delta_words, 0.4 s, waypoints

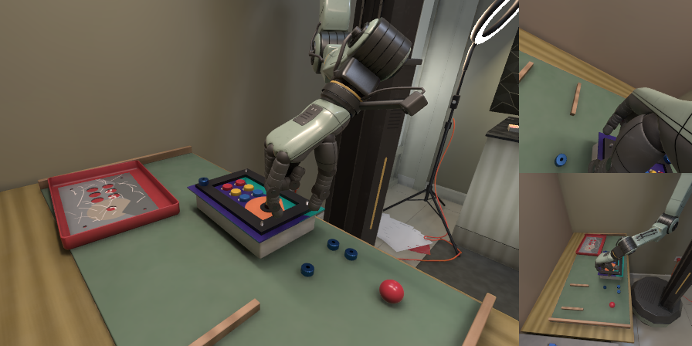R 65 236 406, -1 100 1, -94 0 -35, 28, tips 20 23 149, 20 89 150, 8 52 89, -13 49 80. Base. Camera 1166, 1 41 91, 100 -3 0

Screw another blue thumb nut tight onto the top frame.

R right 24 down 54 near 23 ccw 16 tipright 1 close 1t500500500i500500500m499500499r500500500 B500500500
